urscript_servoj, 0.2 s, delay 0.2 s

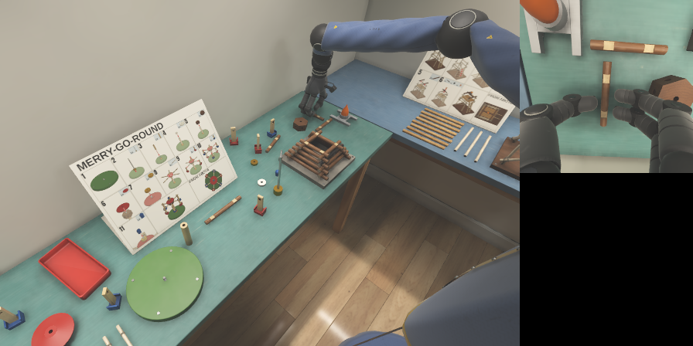R joints 100 5 -129 47 -67 32 20, 1033 -90 23, 0 0 -100, -44 90 0, 23, tips 0 -25 159, 15 21 160, -15 21 160. Torso joints 568. Base. Camera 81 534 783, 64 -25 -72, -35 -94 1
servoj([1.7465, 0.0791, -2.2459, 0.8142, -1.1720, 0.5669, 0.3431])
rq_move(216)
set_thumb([0.000, -0.025, 0.159])
set_index([0.015, 0.021, 0.160])
set_middle([-0.015, 0.021, 0.160])
set_torso([0.568])
set_base([0.000, 0.000, 0.0000])

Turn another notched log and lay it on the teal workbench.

servoj([1.8449, 0.0949, -2.2254, 0.8775, -1.2386, 0.6004, 0.3452])
rq_move(203)
set_thumb([0.000, -0.028, 0.159])
set_index([0.015, 0.026, 0.160])
set_middle([-0.015, 0.026, 0.160])
